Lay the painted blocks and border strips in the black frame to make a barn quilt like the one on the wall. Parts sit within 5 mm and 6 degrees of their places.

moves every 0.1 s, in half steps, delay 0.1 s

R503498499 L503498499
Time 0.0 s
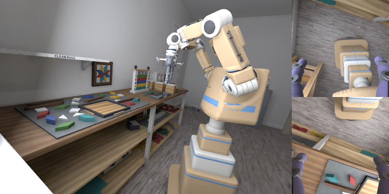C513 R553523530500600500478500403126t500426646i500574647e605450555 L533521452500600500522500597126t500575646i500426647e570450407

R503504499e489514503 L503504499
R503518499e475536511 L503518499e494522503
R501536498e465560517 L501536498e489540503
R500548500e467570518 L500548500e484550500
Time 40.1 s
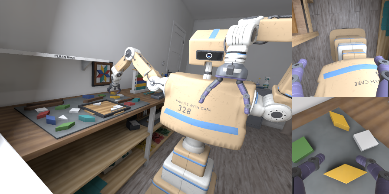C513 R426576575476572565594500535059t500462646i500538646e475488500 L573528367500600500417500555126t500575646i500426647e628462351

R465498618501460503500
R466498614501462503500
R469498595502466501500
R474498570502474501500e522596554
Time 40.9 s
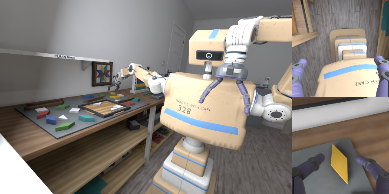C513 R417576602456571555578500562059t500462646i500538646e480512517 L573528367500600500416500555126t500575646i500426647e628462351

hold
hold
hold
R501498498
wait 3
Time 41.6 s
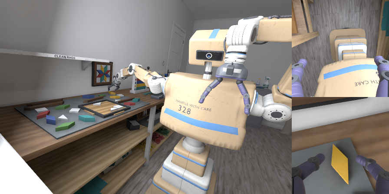C513 R416576602456571555578500562059t500462646i500538646e480513517 L573528367500600500417500555126t500575646i500426647e628462351

R503500499t500505500i500495500
R501508498501498503500
R501520498t500505500i500495500
R503528499i500496500e504526509
R503528499t500506499i500491499e504528509
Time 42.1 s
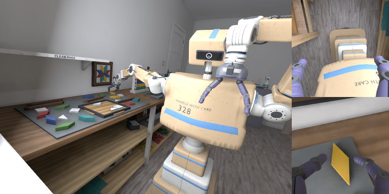C513 R416581602455570555578500563049t500467646i500533646e481515518 L573528367500600500417500555126t500575646i500426647e628462351

R503516499t500501500i500499500e503520506
R504506497t500499500
R504500497
hold
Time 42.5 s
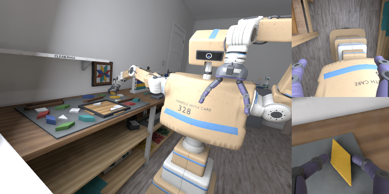C513 R416583602455570555578500563047t500468646i500531646e482517519 L573528367500600500416500555126t500575646i500426647e628462351

hold
Rt500505500i500495500
hold
Rt500505500
Rt500505500i500495500
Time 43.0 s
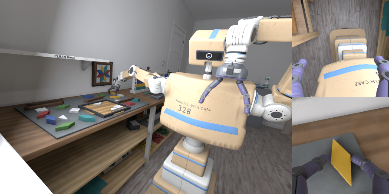C513 R416583602455570555578500563038t500472646i500527646e481517519 L573528367500600500416500555126t500575646i500426647e628462351

Rt500505500i500495500
Rt500505500
Rt500502499i500496499
Rt500505498i500492497
R503494499
R503482499t500507499i500491498
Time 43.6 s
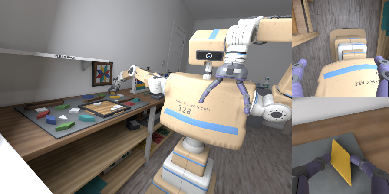C513 R416583602455570555578500563034t500475646i500525646e481517519 L573528367500600500416500555126t500575646i500426647e628462351

R503468499
R506454494500504500500
R506448485500510500500t500506498e503456490
R509460464500524500500e496442479
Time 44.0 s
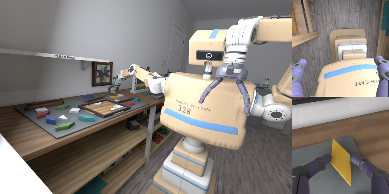C513 R416577601456570556579500561033t500475646i500526647e482510518 L573528367500600500416501555126t500575646i500426647e628462351

R511480440499538502500e477440464
R516492415500556500500e453446441
R519496398500568500500
R520496387498576499500
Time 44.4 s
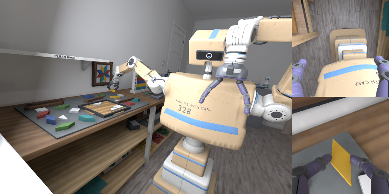C513 R419573588475570567594501534033t500475646i500526647e475499507 L573528367500600500416501555126t500575646i500426647e628462351

R521496390498576499500
R522498404499568497500
R519500421501558498500
R518500432500552500500
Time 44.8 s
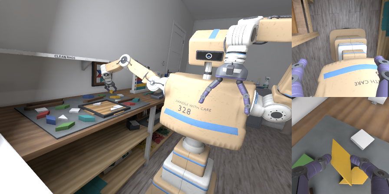C513 R423572567509570571599500487033t500475646i500526647e461504495 L573528367500600500417501555126t500575646i500426647e628462351

R518500444497544501500
R519500453497538501500
R515500460500532500500
R513500461500530500500
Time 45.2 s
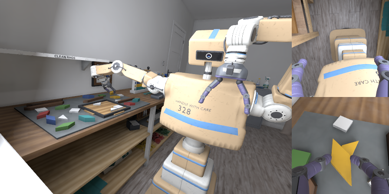C513 R426573555529570565591500458033t500475646i500526647e452516484 L573528367500600500416500555126t500575646i500426647e629462351

R514498459499530502500
R515496444499542502500e484526454
R519498421497558501500e486526455
R528496401498574499500e488520464
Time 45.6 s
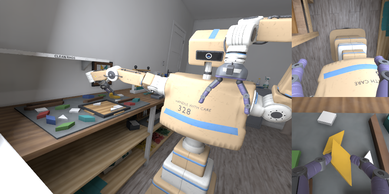C513 R428573544545571555577501436033t500475646i500526647e448522474 L573528367500600500416500555126t500575646i500426647e628462351

R530496398498576499500e496510482
R531494396498578499500e497502496
R530494398498578499500e500492504
R530496398500578500500e505480503
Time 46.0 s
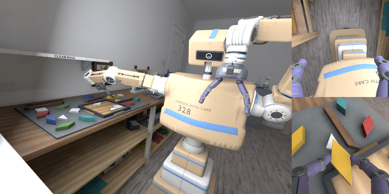C513 R434573522567570524533501406033t500475646i500526647e447523471 L573528367500600500416500555126t500575646i500426647e628462351

R530498398499578502500e502468501
R531500396499580502500e509454505
R532502399497578501500e514440512
R530506411497568501500e518444521
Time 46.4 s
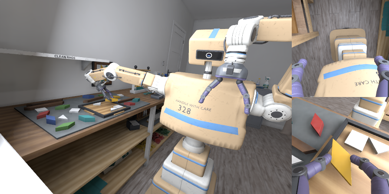C513 R439574500570570486479501402033t500475646i500526647e449513471 L573528367500600500417501555126t500575646i500426647e628462351

R523506426497556501500e521450532
R517504454500536500500e517470528
R509500480e509486517
R505498496500504500500e501500503
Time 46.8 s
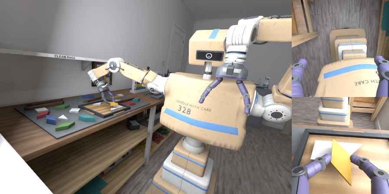C513 R443576487561570463448501415033t500475646i500526647e452505476 L573528367500600500417500555126t500575646i500426647e628462351

hold
hold
hold
hold
hold
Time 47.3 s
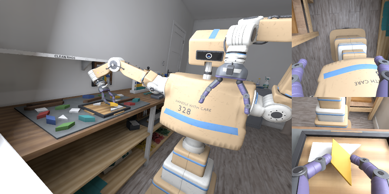C513 R443576486561570463447501415033t500475646i500526647e452506476 L573528367500600500416500555126t500575646i500426647e628462351

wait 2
R506504501
R507512499499500502500
R504514500
R504512500
R506510501
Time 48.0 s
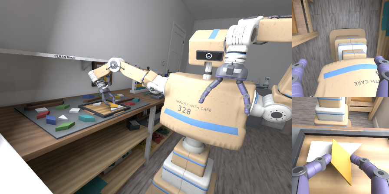C513 R443578486560570463447500415033t500475646i500526647e452507478 L573528367500600500416500555126t500575646i500426647e628462351

R510508499500498500500
R507504499
hold
hold
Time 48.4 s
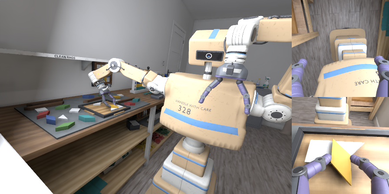C513 R444580486561570463448500415033t500476646i500526647e452507478 L573528367500600500416500555126t500575646i500426647e628462351

hold
R504496500t500503499i500495499
Rt500499500i500499500
R503494499t500498500i500502500
R503490499t500496500i500504500
